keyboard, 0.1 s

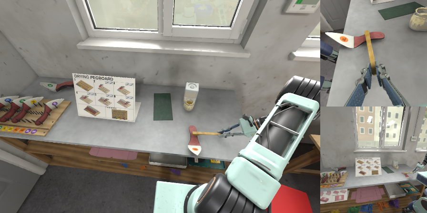R 377 717 404, -73 68 10, 6 -8 99, 13. Base. Head 6 49. Camera 763, 0 75 66, 100 0 0

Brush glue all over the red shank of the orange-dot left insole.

> d1 r1 x4
